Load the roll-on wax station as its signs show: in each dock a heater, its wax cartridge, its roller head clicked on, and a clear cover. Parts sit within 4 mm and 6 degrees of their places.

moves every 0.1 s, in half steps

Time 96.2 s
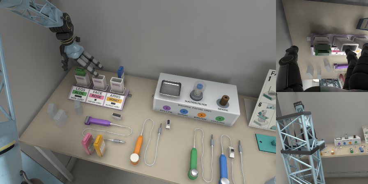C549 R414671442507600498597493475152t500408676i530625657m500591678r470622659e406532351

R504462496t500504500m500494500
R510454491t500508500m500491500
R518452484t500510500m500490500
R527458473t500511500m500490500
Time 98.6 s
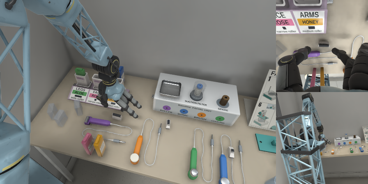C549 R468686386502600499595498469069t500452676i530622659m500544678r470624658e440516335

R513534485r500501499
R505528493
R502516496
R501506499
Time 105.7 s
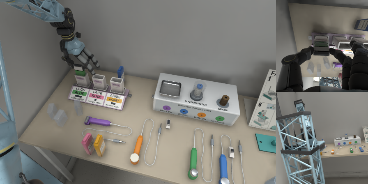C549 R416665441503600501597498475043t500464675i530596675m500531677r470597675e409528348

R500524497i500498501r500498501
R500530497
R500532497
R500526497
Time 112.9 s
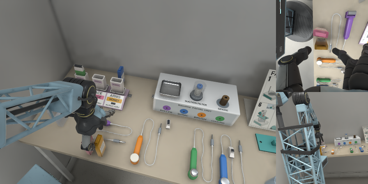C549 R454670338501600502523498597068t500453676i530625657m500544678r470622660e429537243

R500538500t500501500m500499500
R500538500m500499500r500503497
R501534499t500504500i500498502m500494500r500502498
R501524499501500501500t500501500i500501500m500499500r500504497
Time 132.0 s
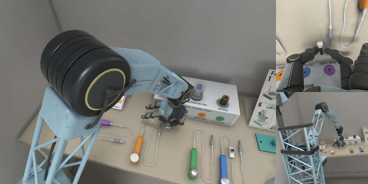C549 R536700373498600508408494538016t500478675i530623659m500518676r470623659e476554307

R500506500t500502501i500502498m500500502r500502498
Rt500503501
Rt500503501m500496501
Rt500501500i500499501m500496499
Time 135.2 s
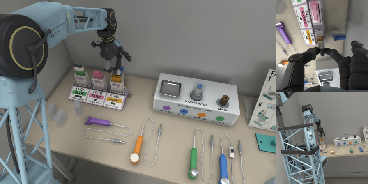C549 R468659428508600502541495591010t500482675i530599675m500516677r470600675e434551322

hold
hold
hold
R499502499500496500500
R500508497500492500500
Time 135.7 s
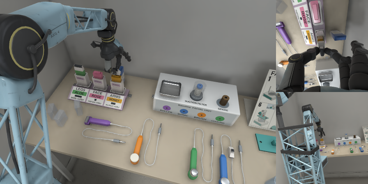C549 R468660428508600502540495591010t500482675i530599675m500516677r470600675e434551322

R499510496500492500500
R500510497
R499510499500498500500
R500512500
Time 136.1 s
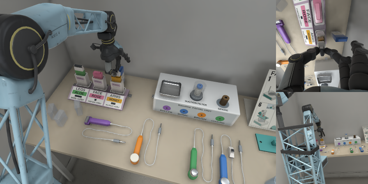C549 R468662427508600502537495593010t500482675i530599675m500516677r470600675e435551322

R500512500
R500514500
R500518500
R500524500
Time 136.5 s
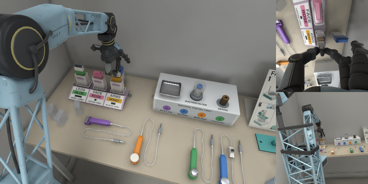C549 R468663427508600503537495593011t500482674i530599675m500516676r470600675e435551322

R501528499
R500532500500500500500
R500532500
R500530500
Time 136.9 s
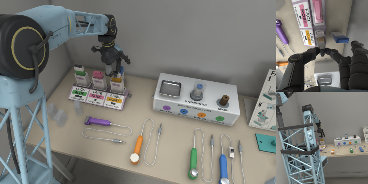C549 R468665427508600503536494593011t500482674i530599675m500516676r470600675e435551322

hold
hold
R500518500
R500510500t500520491m500468484
R500504500t500507497m500488496
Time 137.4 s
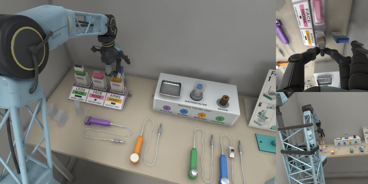C549 R468665427508600503536494593011t500482674i530599675m500516676r470600675e435551322

R500500500t500499500m500500501
Rm500501500
hold
Rt500500499m500500499
Rt500498500m500502500
Rt500494500i500508495m500506500r500508495
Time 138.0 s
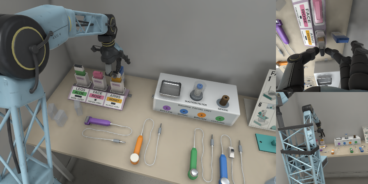C549 R468664427508600503536494593016t500479674i530599675m500519677r470600675e435551322

R500500500t500495501i500514491m500505501r500514491
R501482499t500493501i500514491m500506501r500514491
R503458497i500514490m500505501r500514490
R519430488t500496501i500512491r500511491
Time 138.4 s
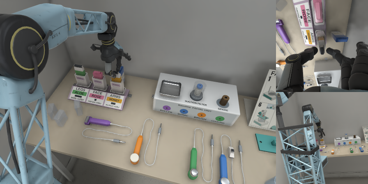C549 R468661427508600503536494593029t500473675i530614666m500525678r470614665e435550321

R539414475500504500500i500509492r500509493
R568418456500514500500i500506495r500506495
R587438441499526501500r500504497
R603460432500534503500t500499500i500502498
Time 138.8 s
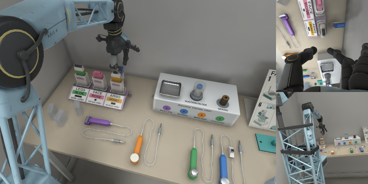C549 R480645419508600502545494589032t500471676i530624658m500527678r470624658e437546312

R609476427501538501500
R612488424500538500500
R611498425500538500500
R612506427500538500500
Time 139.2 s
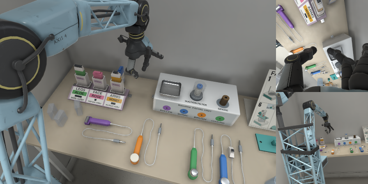C549 R502642404507600501567494574033t500471676i530624657m500527678r470625657e442544306

R614510425501538501500i500501500
R612512427501538501500
R611512425500538500500
R611512425500538500500
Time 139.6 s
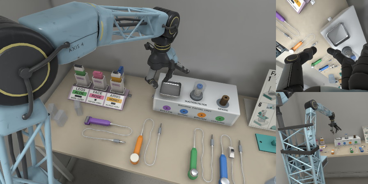C549 R525644388506600500585495553033t500471676i530625656m500527678r470625657e448544305

R611512425500538500500
R612512427501538499500
R611514425501538499500e536516516
R611514425501536499500e540518520
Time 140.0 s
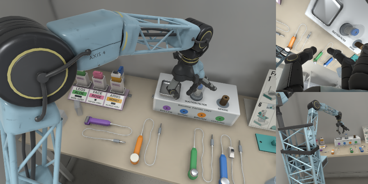C549 R548647373506600499596495528033t500471676i530625657m500527678r470625657e455547307

R611514425500536500500
R611516425501538499500
R611522425501538499500
R609530427501536499500
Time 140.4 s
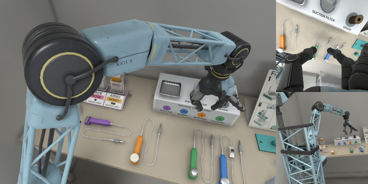C549 R571650358505600498600495502033t500471676i530625657m500527678r470625657e467552311

R606540429501536499500
R600552432501534499500
R595564435501532499500
R586582443501528499500
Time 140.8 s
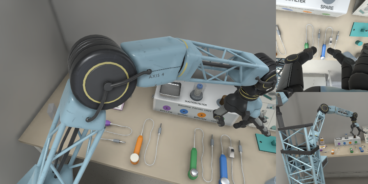C549 R592660343504600498597496477033t500471676i530625657m500527678r470625657e482560314

R574598451500522497500
R554606464500514497500
R535608476
R517592489
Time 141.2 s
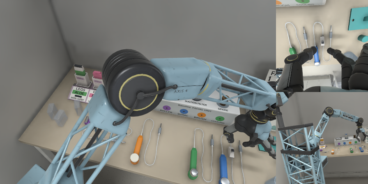C549 R604681335504600498594496466033t500471676i530625657m500527678r470625657e495571317

R507570496
R500538500
hold
R499500501
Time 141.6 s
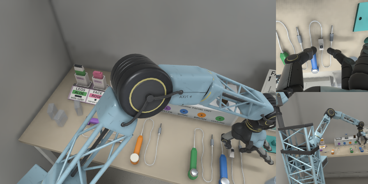C549 R605691334505600498594495466033t500471676i530625657m500527678r470625657e498574319

hold
hold
R500506503
R501516501500498500500
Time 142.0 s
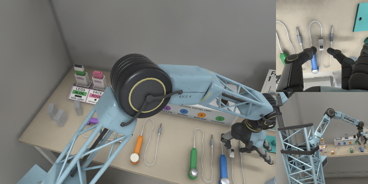C549 R605692335505600498594495467033t500471676i530625657m500527678r470625657e498574319

R501530501
R501538501t500501500m500499500
R500538503t500502500m500497500
R500532500t500508498i500497503m500487497r500497502
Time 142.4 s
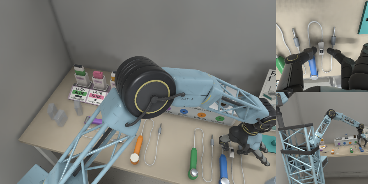C549 R605699335505600498594495467031t500472676i530625657m500526678r470625657e500577320

R499522499t500502500i500499500m500499500r500500499
R499516499t500504501i500500499m500498501r500501499
Rt500505501i500502498m500499502
R501502499t500509501m500494501
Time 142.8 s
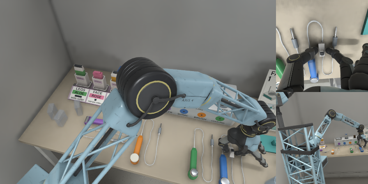C549 R605701335505600498594495467021t500477676i530625657m500521678r470625656e501578320

Rt500505500m500495500
Rt500501500m500498500
Rt500510496i500496503m500482493r500496503
Rt500521490i500493506m500467483r500493506
Rt500530485i500493506m500457474r500493506
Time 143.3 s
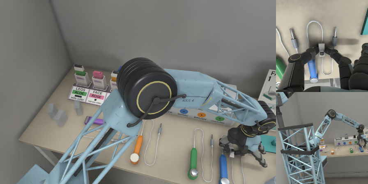C549 R605701335505600498594495467014t500479676i530622659m500517678r470622659e501578320

R500484500i500492506r500492506
R499458499i500492506m500458475r500492506
R494420503i500492506r500492506
R488394508i500492505r500492505e459460491
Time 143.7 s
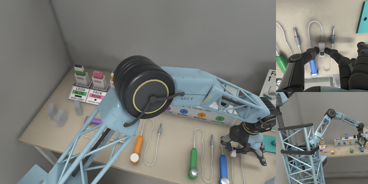C549 R605694335505600498594495467013t500480675i530613666m500517678r470612667e499575319

R474378519500498500500i500492505r500492505e447454489
R459378527500494500500i500492505r500492505
R440386536500488500500i500492505r500492505
R427396545499480501500i500492504r500493504
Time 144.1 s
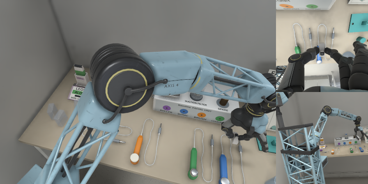C549 R597669340506600499596494471013t500480675i530603672m500517678r470603673e486564316

R411414554499474501500
R403430560499472501500i500495502
R393448563500470503500i500496502r500498501
R388460568500468503500
